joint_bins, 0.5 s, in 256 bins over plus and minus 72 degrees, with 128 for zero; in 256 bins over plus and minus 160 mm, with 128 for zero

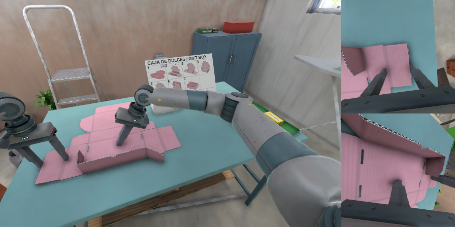R joints 77 27 -80 95 -88 65 -115, 625 29 816, 2 54 -84, 1 84 54, 0. L joints 87 48 -87 100 89 -90 50, 615 280 822, 0 -4 -100, 3 100 -4, 78. Torso joints 573. Base. Head -21 37. Camera 132 -30 1314, 74 -28 -60, -35 -94 0

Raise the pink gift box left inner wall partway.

128 128 128 128 128 128 128 0 130 129 134 127 140 131 127 151 127 128 128 128 128 128
